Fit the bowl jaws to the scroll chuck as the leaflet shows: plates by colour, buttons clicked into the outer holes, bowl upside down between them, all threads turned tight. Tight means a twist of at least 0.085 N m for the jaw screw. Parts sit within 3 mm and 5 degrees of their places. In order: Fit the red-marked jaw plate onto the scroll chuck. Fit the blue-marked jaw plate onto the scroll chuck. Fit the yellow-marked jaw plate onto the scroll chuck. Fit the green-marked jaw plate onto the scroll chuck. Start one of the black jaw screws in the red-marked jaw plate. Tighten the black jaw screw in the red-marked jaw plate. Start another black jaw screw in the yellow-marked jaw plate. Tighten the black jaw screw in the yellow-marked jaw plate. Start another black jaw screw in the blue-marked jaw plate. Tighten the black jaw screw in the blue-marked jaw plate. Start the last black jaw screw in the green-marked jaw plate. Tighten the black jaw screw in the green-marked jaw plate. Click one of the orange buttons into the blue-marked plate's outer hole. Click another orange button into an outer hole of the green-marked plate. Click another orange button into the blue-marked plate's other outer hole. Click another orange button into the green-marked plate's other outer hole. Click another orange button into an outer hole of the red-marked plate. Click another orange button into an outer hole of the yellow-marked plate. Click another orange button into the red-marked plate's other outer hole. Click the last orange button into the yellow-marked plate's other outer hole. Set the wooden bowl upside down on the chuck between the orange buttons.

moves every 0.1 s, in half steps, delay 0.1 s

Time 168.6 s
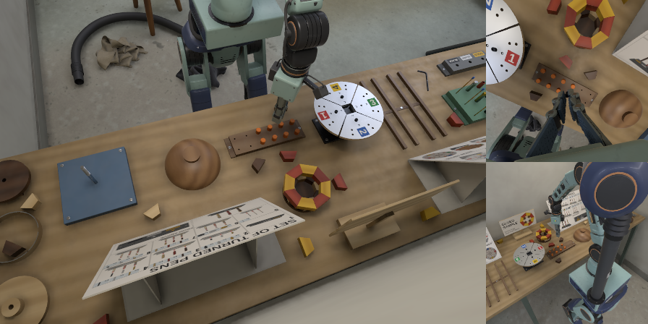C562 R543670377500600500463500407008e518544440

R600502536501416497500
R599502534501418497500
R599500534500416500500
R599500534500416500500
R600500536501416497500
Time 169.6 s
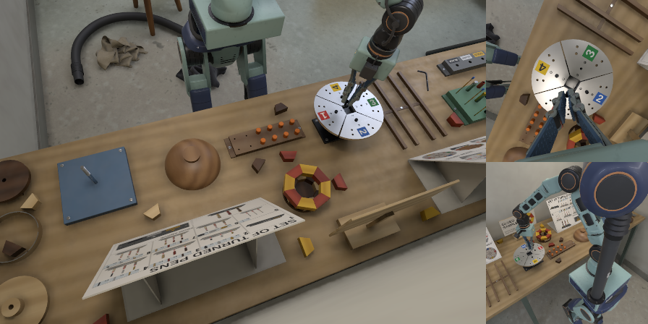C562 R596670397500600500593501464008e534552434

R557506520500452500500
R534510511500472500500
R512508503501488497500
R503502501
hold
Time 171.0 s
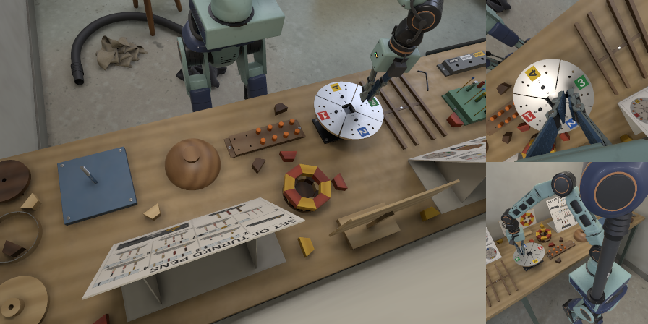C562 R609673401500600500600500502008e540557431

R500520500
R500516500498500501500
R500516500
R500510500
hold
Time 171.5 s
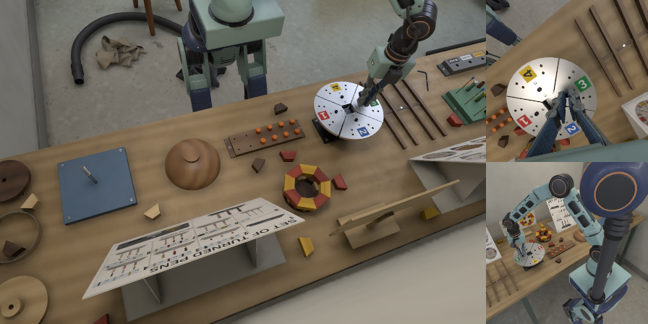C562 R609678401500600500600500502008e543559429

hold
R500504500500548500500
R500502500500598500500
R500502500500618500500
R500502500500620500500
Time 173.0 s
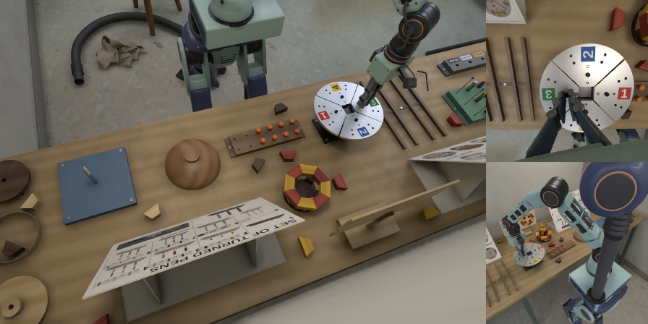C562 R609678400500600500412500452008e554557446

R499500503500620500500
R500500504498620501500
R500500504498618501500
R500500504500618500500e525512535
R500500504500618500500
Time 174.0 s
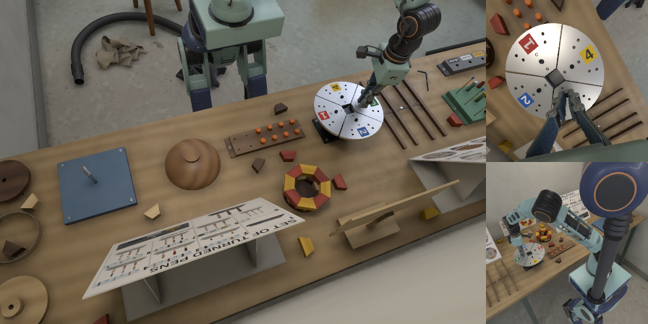C562 R609678400500600500508500600008e565563461

R501500502501504502509
hold
R502500499500498500500
R500500500
hold
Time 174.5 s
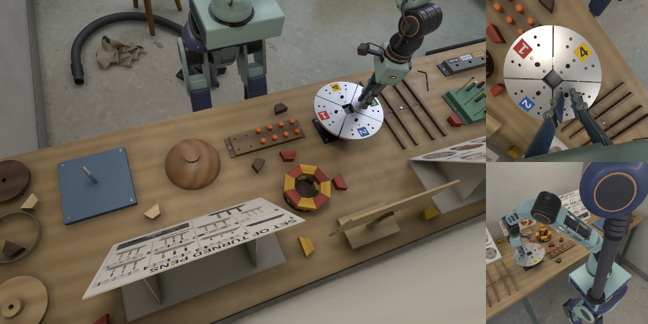C562 R609678401500600500512500599017e566563462

hold
hold
hold
R500500500500452500500
R500500500500404500500
R499500498502386499500
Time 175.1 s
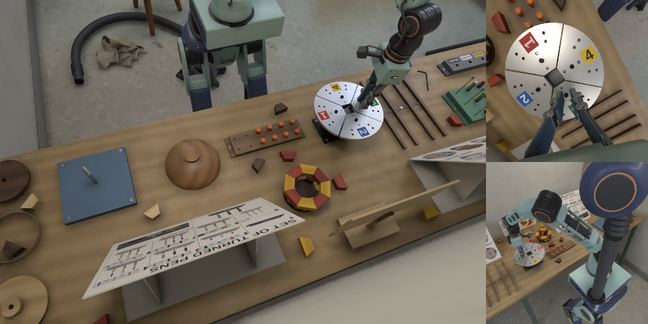C562 R609679401500600500488500599017e565563461

R500500500502384499500
R500498500500384500500
R500498500500384500500
R500500500502384499500
R500500500502384499500e485494476
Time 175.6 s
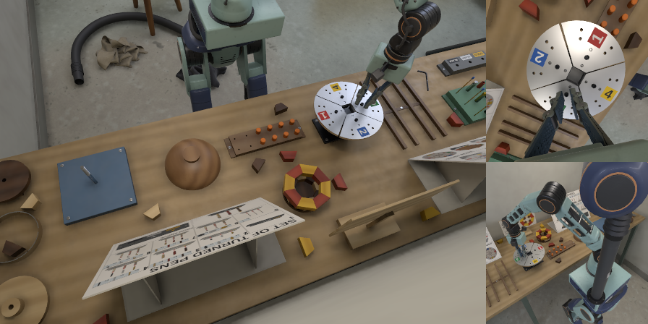C562 R609678401500600500411500545017e559559453

R500500500500382500500
R500500500500382500500
R499500498501382502500
R500500500503382501500
R501500502502384499500
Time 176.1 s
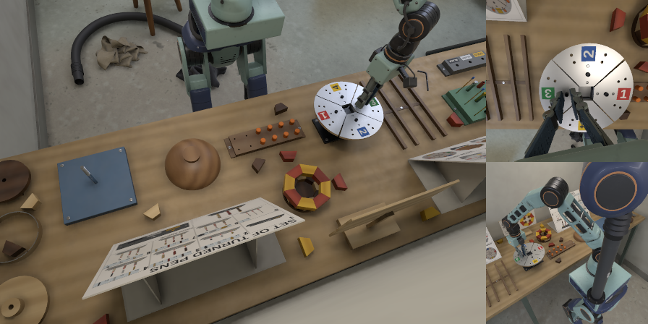C562 R609678401499600500426499433017e554557446

R500500500502384499500
R500500500500384500500
R500500500500386500500
R500500500502384499500
R499500498502384499500
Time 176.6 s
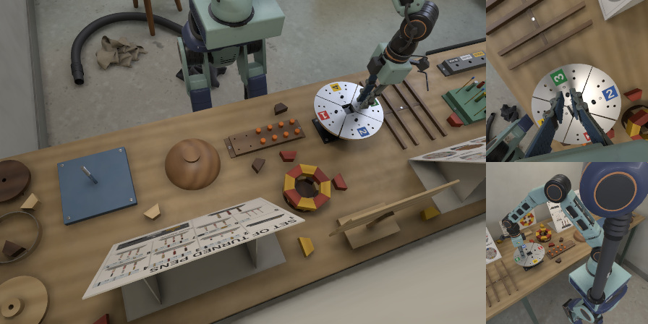C562 R609678401500600500525500403017e549557438

R500502500500384500500
R500500500500384500500e487504480
R500500500500384500500
R500500500500382500500
R500500500500384500500
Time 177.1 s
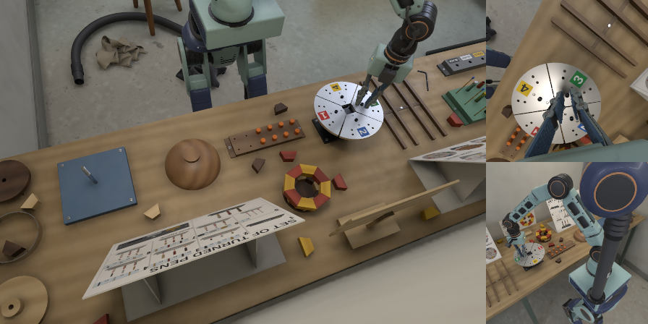C562 R609678401500600500598500478017e544558432

R500500500503394501500
R500500500503432501500
R502500499500474500483
hold
hold
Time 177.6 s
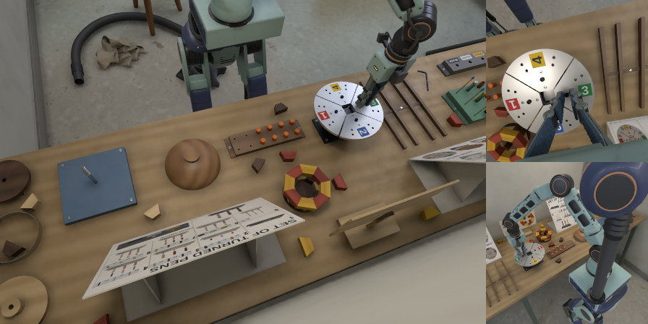C562 R609678401500600500592501540012e541560426

hold
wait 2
R500500500
hold
hold
R500500500500548500500
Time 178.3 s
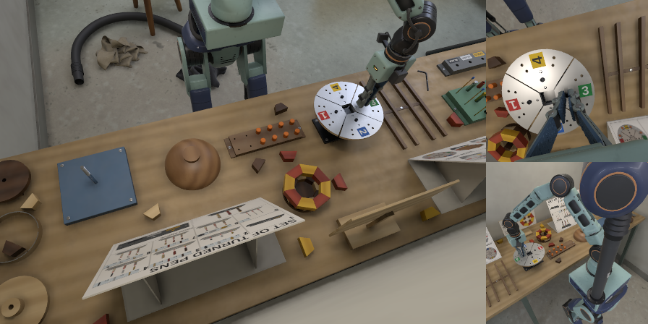C562 R609678401499600500592501539008e541560426

R498500501500596500500
R498500501500616500500
R498500501498616501500
R498500501498618501500
R498500501498618501500
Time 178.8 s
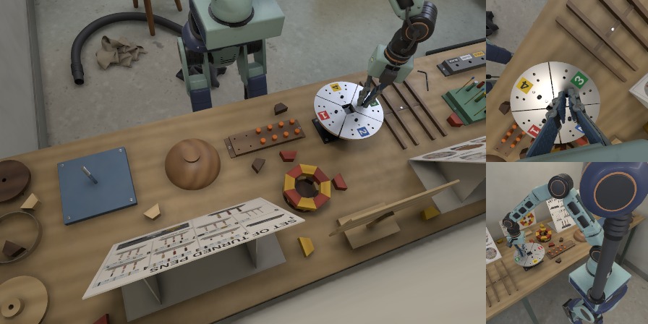C562 R609678401500600500593500463008e544558431

R498500501500614500500
R498500501500616500500
R498500501501618502500e524498533
R498500501499616503500
R499500503499618503500
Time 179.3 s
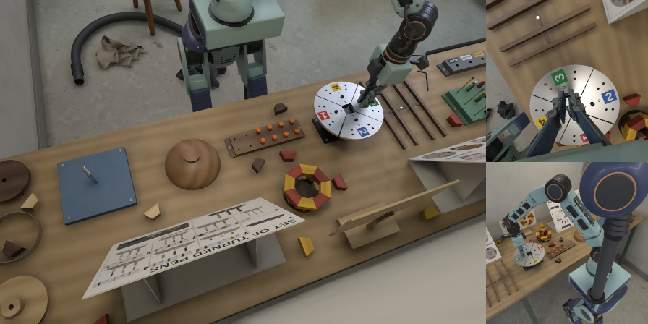C562 R609678401501600500510500401008e549557439

R497500503498616501500
R497500503500616500500
R497500503500616500500
R499500503501616502500
R499500503501618502500
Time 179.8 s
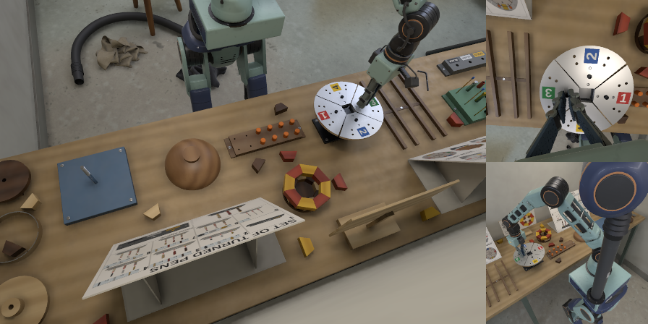C562 R609679400500600500417500445008e554557446

R499500503500616500500
R499500503498616501500
R499500503498616501500
R499500503500618500500
R499500503500616500500e526512534
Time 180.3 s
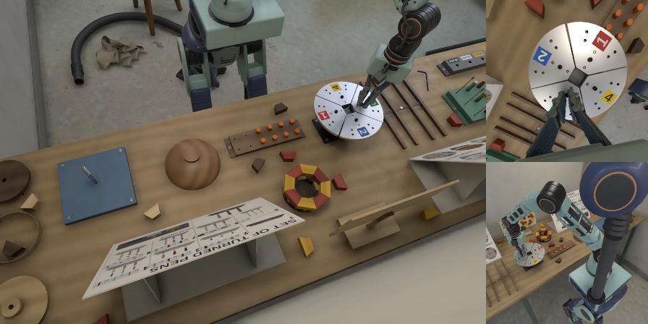C562 R609679400500600500413500549008e559559453

R499500503500616500500
R499500503499618503500
R499500503499608503500
R499500503498570501500
R499500503500524500510
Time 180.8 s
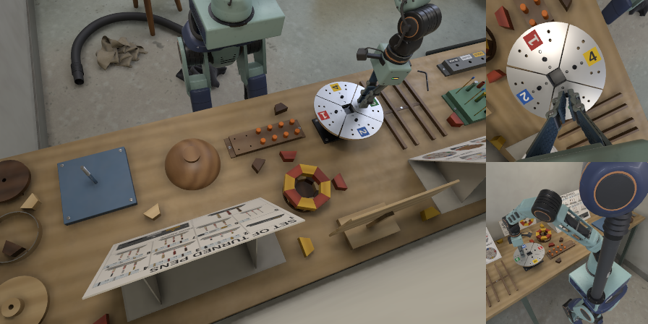C562 R609679400500600500501500600008e566563461

R499500503500504500509
hold
hold
hold
hold
R500500500501450502500
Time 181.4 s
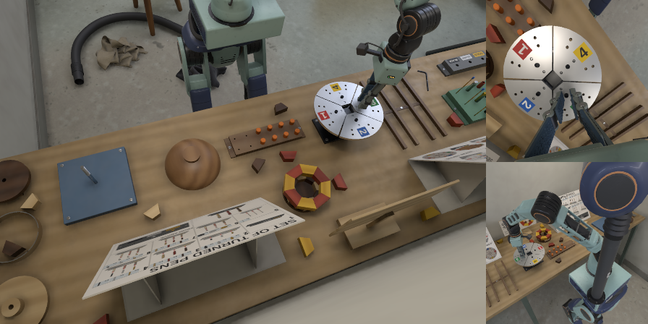C562 R609679401500600500512500599017e566563462

R500500500501402502500
R502500499502384499500
R500500500502384499500
R500500500502384499500
R500498500502384499500
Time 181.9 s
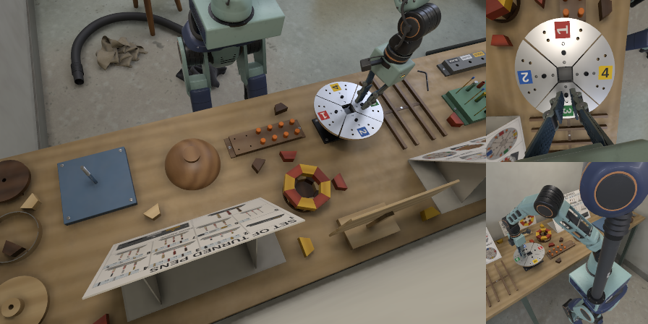C562 R609679401500600500438500578017e562560456

R499498498500382500500
R500500500500384500500
R501502502502386499500e486496478
R502500499502386499500
R500498500500384500500
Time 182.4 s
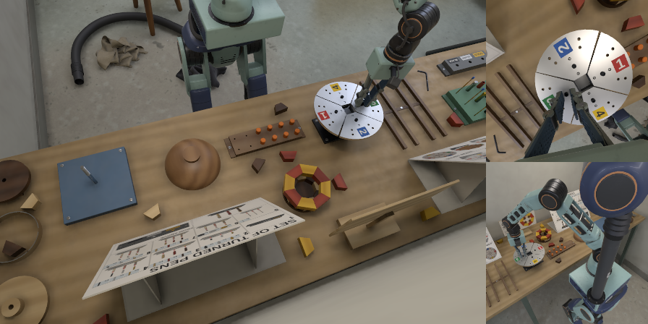C562 R609679401500600500402500481017e556558449

R499498498500384500500
R500500500501382502500
R500502500503384501500
R500502500502384499500
R499500498502384499500
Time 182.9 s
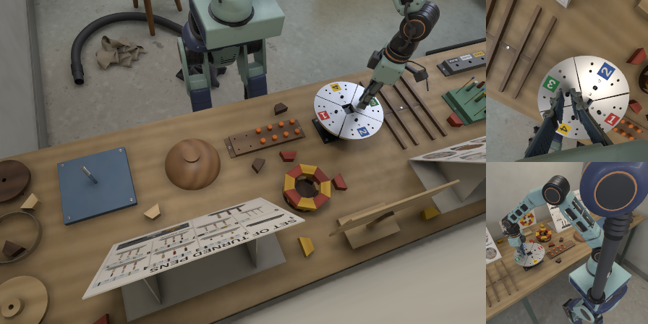C562 R609679401500600500471500404017e551557441

R500498500500384500500
R500500500500384500500
R500500500500384500500
R500500500502386499500
R500500500502384499500e485506476
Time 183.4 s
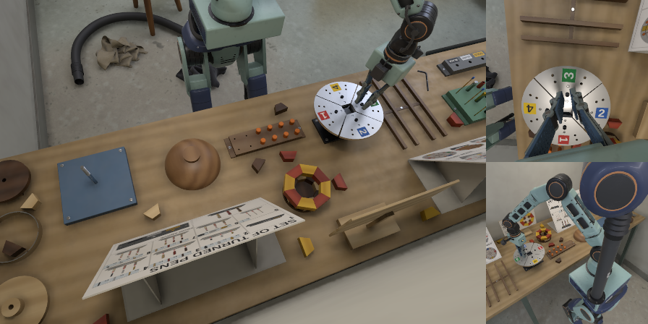C562 R609679401500600500572500430017e546558434

R500500500500384500500
R501500502500382500500
R500502500500392500500
R499500498500434500500
R500500500500474500483
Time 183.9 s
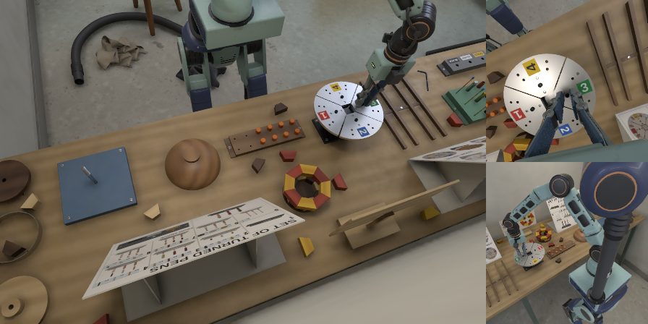C562 R609679401500600500596500529017e541559427

hold
hold
R500500500
hold
hold
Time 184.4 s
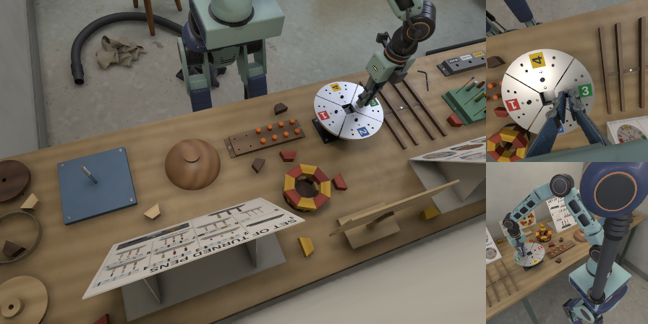C562 R609679401500600500592500540008e541560426

hold
hold
R500500500500548500500
R500500500500596500500
R500498500500616500500
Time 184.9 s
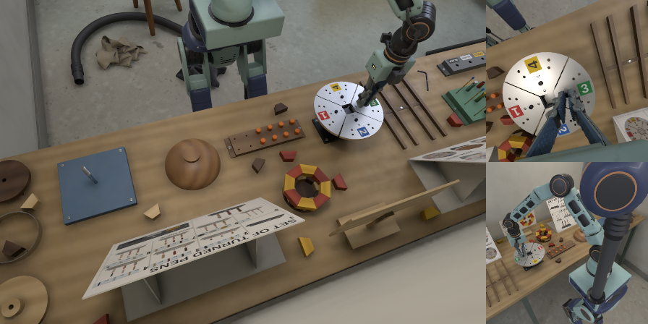C562 R609679401500600500599500516008e541559427

R500500500500616500500
R498500501498616501500
R498500501498616501500
R498500501500616500500
R498500501501616502500
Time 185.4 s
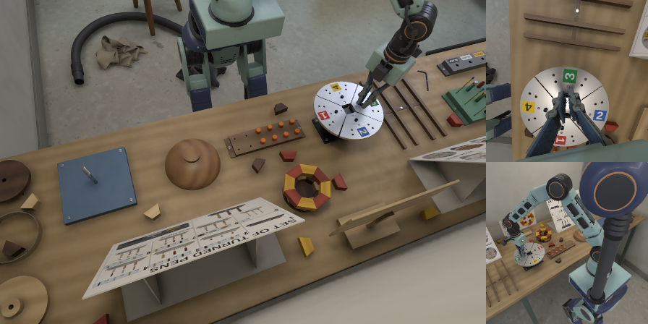C562 R609679401500600500560499420008e546558434

R498500501501616502500
R498500501499616503500e522498534
R496500502498616501500
R497500503498616501500
R497500503500616500500
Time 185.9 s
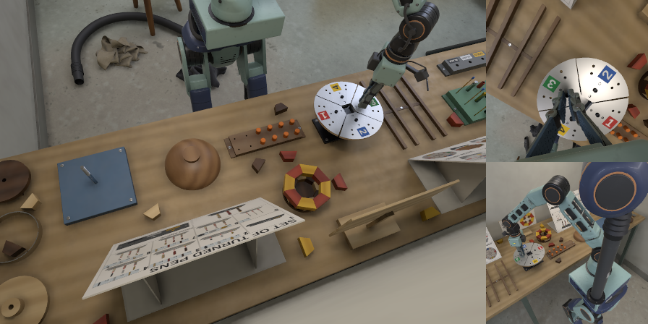C562 R610679400500600500457500410008e551557442

R497500503501616502500
R497500503501616502500
R497500503501616502500
R497500503500618500500
R499500503498616501500
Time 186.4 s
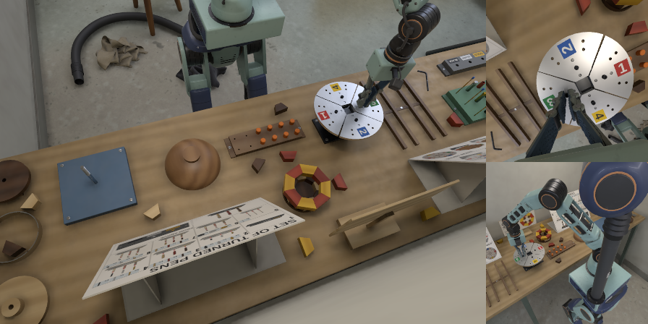C562 R609679400500600500400500497008e556558448

R500500504499614503500e526510534
R500500504500618500500
R500500504500618500500
R499500503500616500500
R499500503498614501500
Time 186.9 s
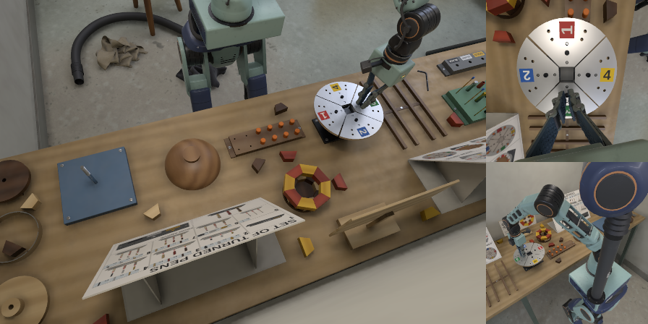C562 R609679400500600500452500588008e562560456

R499500503498606501500
R501500502501568502500
R501500502501526502510
R501500502500504500509
hold
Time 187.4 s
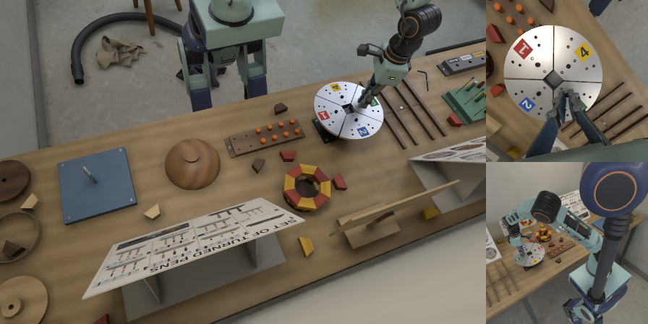C562 R609679401500600500512500599010e566563461

hold
hold
hold
R500500500500452500500
R500500500500402500500e485490481
R499498498500384500500
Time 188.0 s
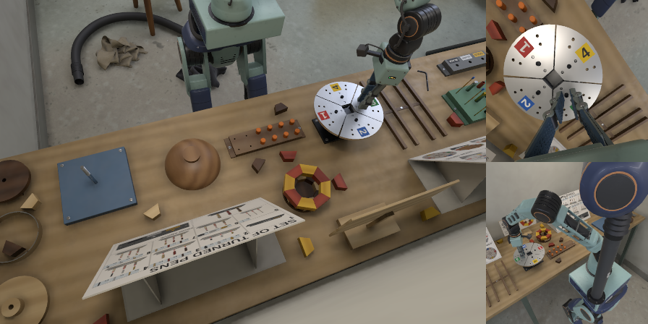C562 R609679401500600500499500600017e565562460

R500500500502384499500
R500500500503382501500
R499500498500384500500
R500500500500384500500
R498500501502386499500
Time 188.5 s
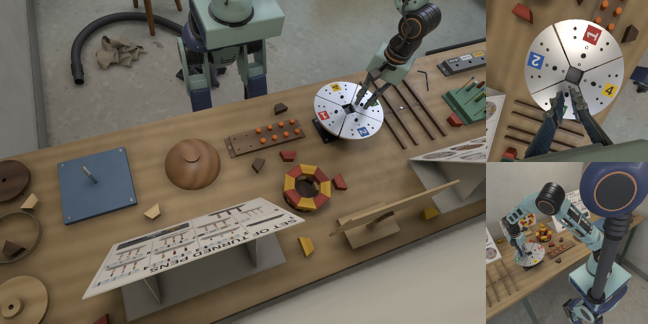C562 R609679401500600500410500544017e560559453

R500500500502384499500
R500500500502382499500
R500500500500384500500
R500500500500384500500
R500500500501384502500e486500478
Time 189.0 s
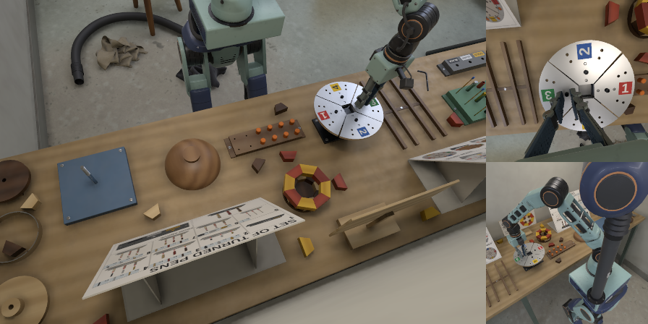C562 R609679401500600500419500441017e554557445

R500500500501384502500
R500500500502386499500
R500500500502384499500
R500500500502384499500
R500502500500382500500
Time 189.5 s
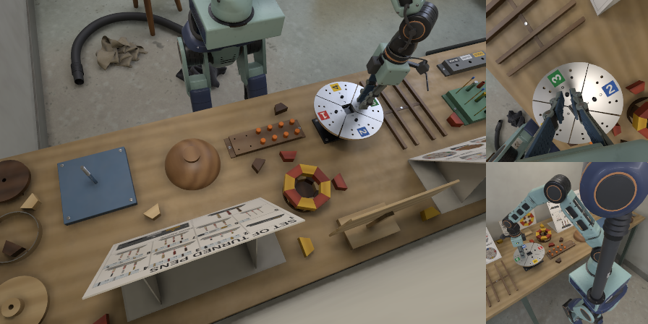C562 R609679401500600500514500401017e549557438

R500500500500382500500
R500500500500384500500e488504477
R500500500500384500500
R500500500502382499500
R499500498503382501500
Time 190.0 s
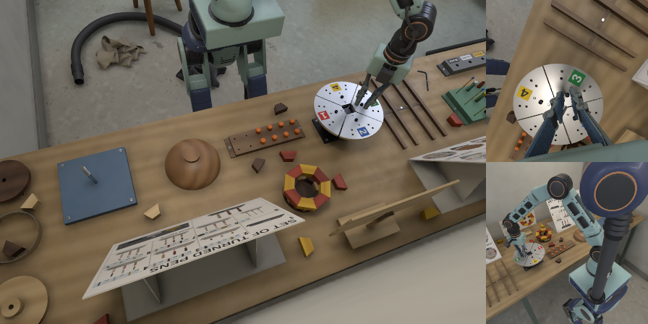C562 R609679401500600499594500467017e544558431

R499502498500392500500
R501502502500432500500
R501500502500474500483
hold
hold
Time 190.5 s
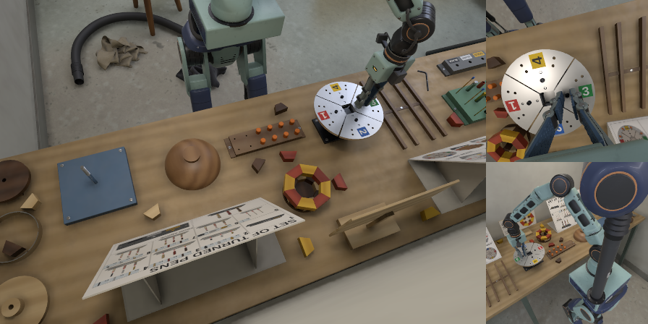C562 R609679401500600500592500539017e541560425

hold
hold
hold
hold
hold
R500500500500548500500
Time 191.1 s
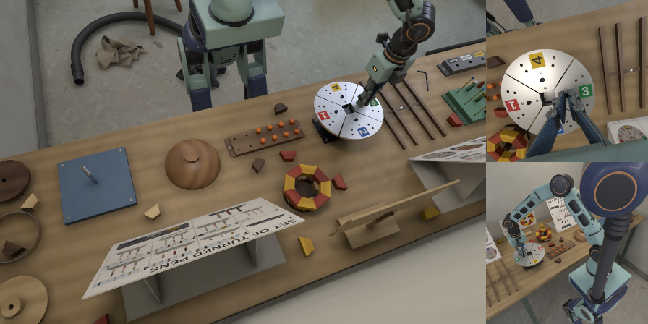C562 R609679401500600500592500540008e541560425

R498500501500598500500
R498500501500616500500
R498500501498616501500
R498500501499616503500
R498500501499616503500
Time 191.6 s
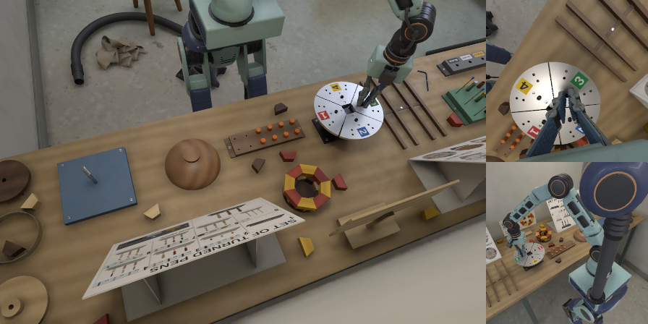C562 R609679401500600500593500463008e544558431

R496500502500614500500e522496534
R496500502500616500500
R496500502499616503500
R496500502499616503500
R496500502501618502500
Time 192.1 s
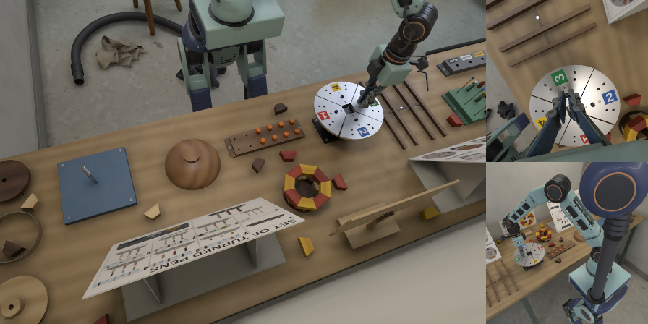C562 R610679401501600500510500401008e549557439

R496500502501618502500
R495500502501616502500
R495500504499618503500
R495500504499616503500
R497500503499616503500
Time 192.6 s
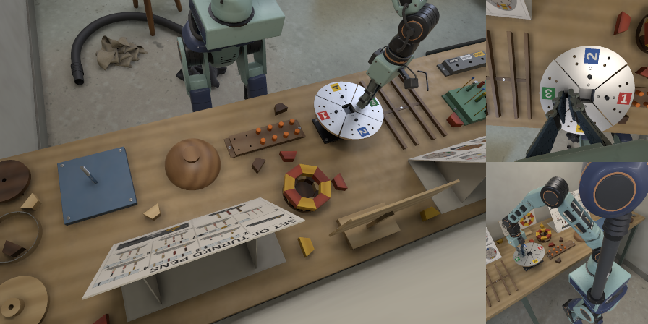C562 R610679400500600500416500445008e554558445

R497500503500616500500
R497500503500618500500
R497502503500618500500e526510534
R497502503501614502500
R499502503499616503500
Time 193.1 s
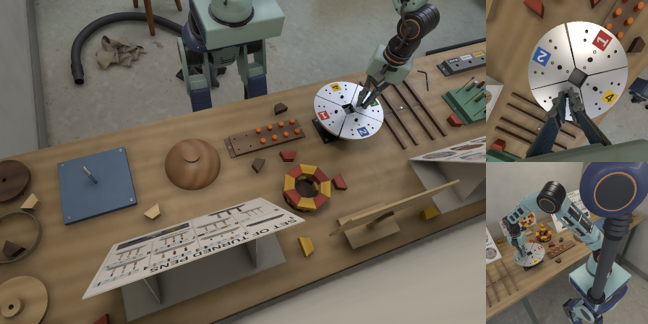C562 R609679400501600500413501549008e560559453

R499502503499618503500
R499502503498616501500
R499502503498608501500
R499500503500568500500
R499500503500524500510
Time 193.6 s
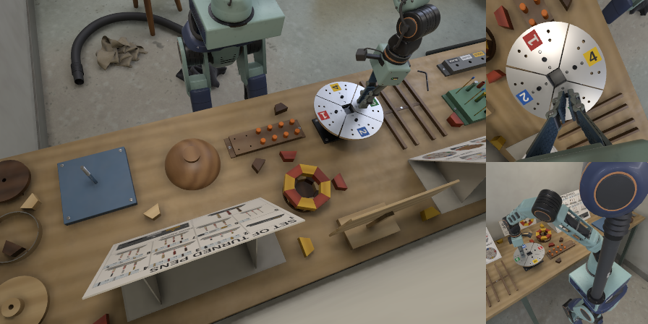C562 R609679400500600500501500600008e566563461

R501500502500504500509
R500502500
hold
hold
hold
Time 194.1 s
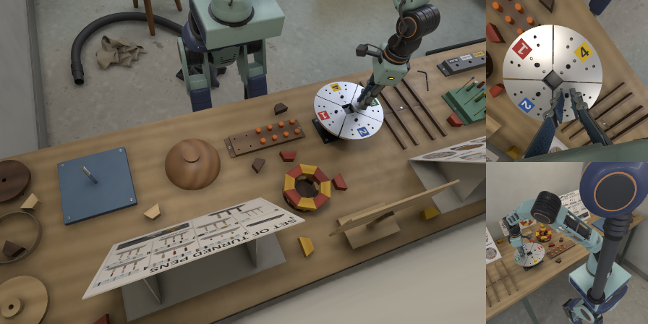C562 R609679401500600500512500599017e566563462

R500500500501452502500
R500500500501402502500
R500498500500384500500
R500500500502386499500
R500500500502382499500
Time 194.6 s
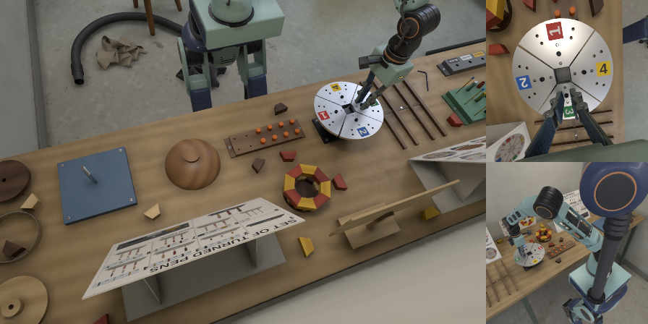C562 R609679401500600500447500585017e563561458

R501500497502384499500
R500500500502382499500
R501500502502386499500e484494479
R500500500500384500500
R500500500500382500500
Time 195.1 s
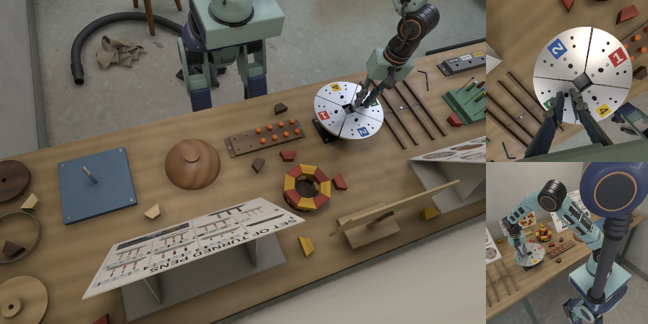C562 R609679401500600500400500493017e557559450

R500500500502382499500
R500500500502384499500
R500498500500384500500
R500500500500384500500
R500500500501382502500
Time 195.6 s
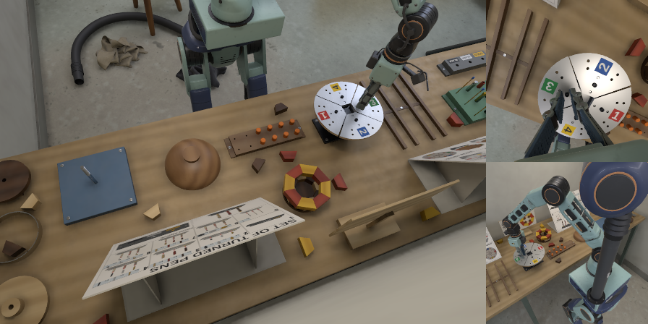C562 R609679401500600500461500408017e552557443

R500500500501384502500
R500500500502384499500
R500500500502384499500
R500500500502384499500
R500500500500382500500e486504478
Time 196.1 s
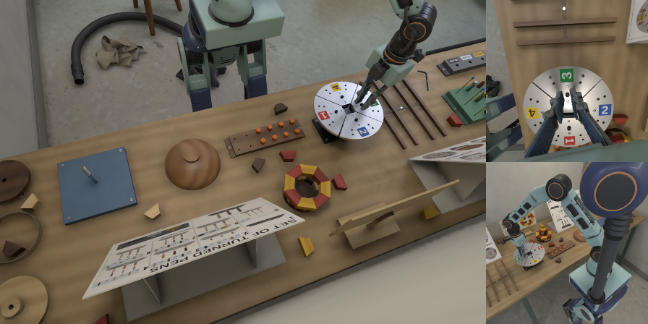C562 R609679401500600500563500423017e547558435

R500500500500384500500
R500500500500386500500
R501500497502382499500
R500502500502390499500
R500500500500432500500
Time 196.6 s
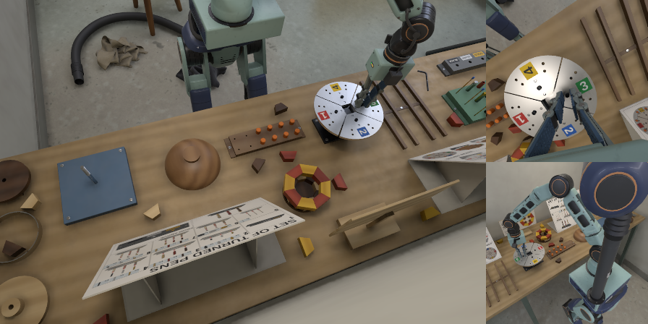C562 R609679401500600500598500520017e542559428

R500500500500476500483
hold
hold
hold
hold
